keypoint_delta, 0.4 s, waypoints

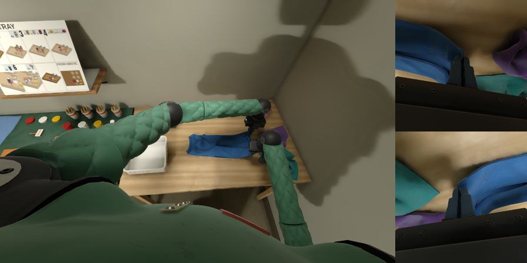R 324 820 393, -6 98 18, -100 -7 4, 4. L 328 819 528, -8 98 -17, 100 7 -6, 3. Base. Camera 1679, 0 84 55, 100 0 0

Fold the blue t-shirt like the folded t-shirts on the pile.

R449452503522499499513503500 L449451503512500498521503497 B500500500
